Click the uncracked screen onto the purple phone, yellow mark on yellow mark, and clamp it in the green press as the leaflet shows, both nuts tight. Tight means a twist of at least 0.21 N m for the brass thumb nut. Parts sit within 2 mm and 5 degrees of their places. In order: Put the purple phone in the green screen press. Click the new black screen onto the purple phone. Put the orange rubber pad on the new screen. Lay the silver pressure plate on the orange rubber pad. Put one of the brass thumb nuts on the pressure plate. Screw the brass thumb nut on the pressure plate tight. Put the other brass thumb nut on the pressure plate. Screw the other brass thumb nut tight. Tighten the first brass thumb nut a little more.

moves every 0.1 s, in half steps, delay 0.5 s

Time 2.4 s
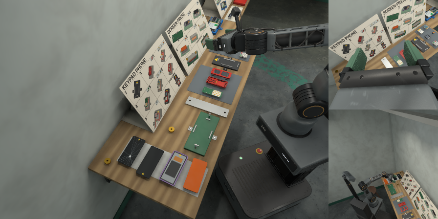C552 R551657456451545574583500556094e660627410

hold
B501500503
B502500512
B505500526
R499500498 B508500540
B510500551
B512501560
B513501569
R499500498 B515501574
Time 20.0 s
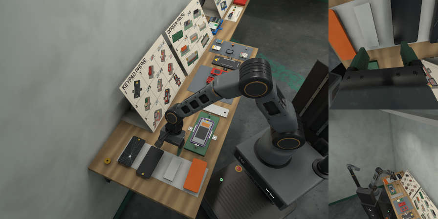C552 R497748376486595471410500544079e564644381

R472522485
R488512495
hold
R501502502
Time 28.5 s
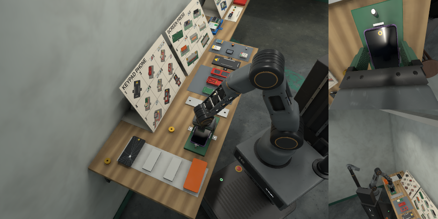C552 R545756416515594531590500456079e578636387

R500500500500500500471
hold
R500500500
hold
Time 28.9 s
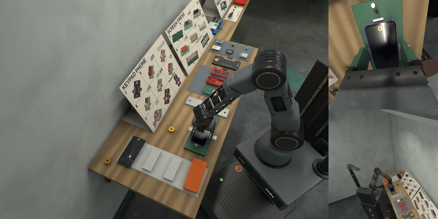C552 R544755414515594531590500456079e578635386

hold
hold
hold
R500504500
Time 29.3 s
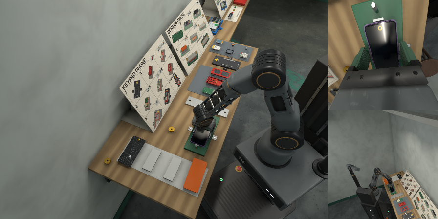C552 R544755414515594531590500456067e578635386

R500510500
R500512500
R500512500
R500514500
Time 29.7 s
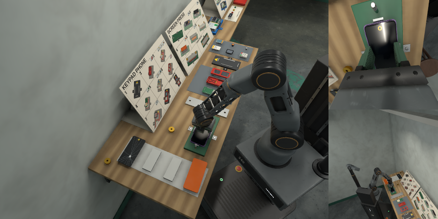C552 R544755414515594531590500456050e578636386

R500516500
R500518500
R500518500
hold
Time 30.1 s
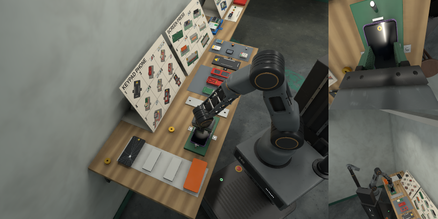C552 R544756414515594531590500457049e577636386

hold
R498492496500504504527
R496468488499514512500
R488458468497538529500
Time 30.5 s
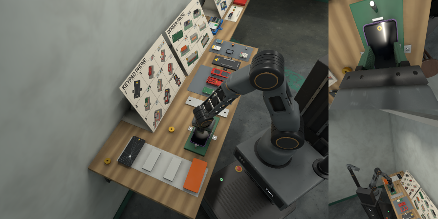C552 R544756414515594531590500456049e577636386

R482464449492562545500
R478478437487578552500
R476486433481584551500
R476492429475586547500
R476496429470588541500
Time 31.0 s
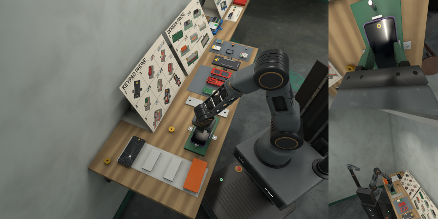C552 R544753412511595529586505450050e580635385

R476498429466588534500
R478500428462588527500
R478502428459590522500
R480504427456590514500
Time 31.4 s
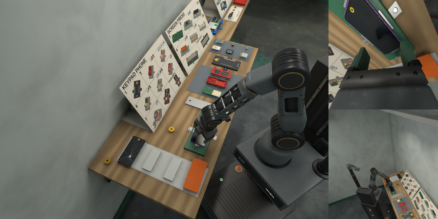C552 R538748397487598518533521408076e592630379

R481506426454590506500
R480506427453590500500
R481508426453588493500
R480508424454588486500
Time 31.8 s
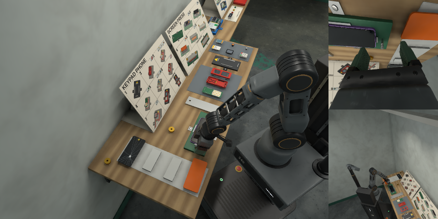C552 R534748383474596505469497405077e593629377

R483510425457588478500
R482512428457586471500
R485514433463578468500
R487516441470568468500
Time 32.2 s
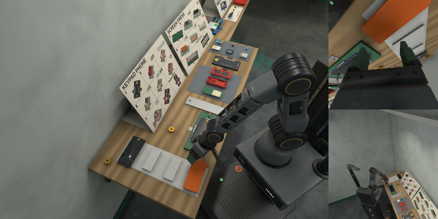C552 R530749368472596491419471449076e589630374

R491516457478550475500
R495516473486530482500
R498510488493514490500
hold
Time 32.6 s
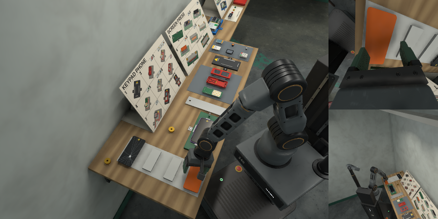C552 R527752353481596478402484512076e582633370

hold
hold
hold
hold
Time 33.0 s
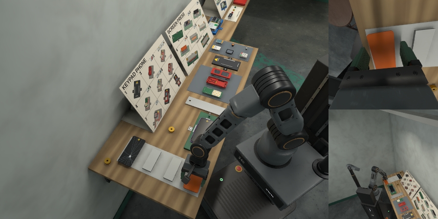C552 R525755347488595472408500538076e576636368

hold
R502500504
R505502509
R508506511
R508510511
R506512508
R502514504
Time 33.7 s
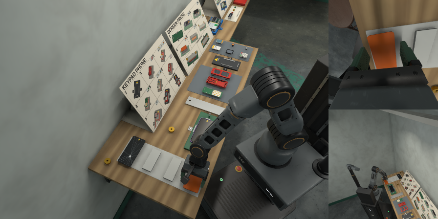C552 R525755347488595471408500538076e576636369

R500510500
R500506500
R500502500
R500502500
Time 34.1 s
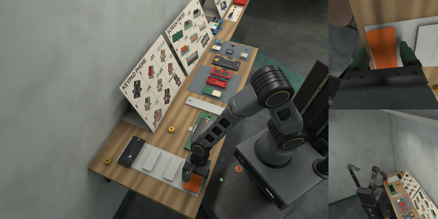C552 R527757349488595471408500538076e575636369

hold
R500500500500498500483
hold
R500500500500500500500
